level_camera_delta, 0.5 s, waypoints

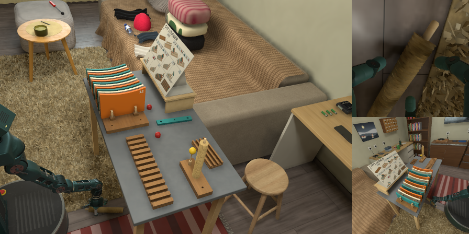R -329 1974 1196, -1 98 21, -4 -21 98, 86, tips 0 -51 153, 44 26 152, -44 26 153. Base. Camera 2014, 8 66 75, 99 -11 0

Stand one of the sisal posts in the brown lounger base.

R500510502500500500497t500503500i498499500m502499500 B500500500
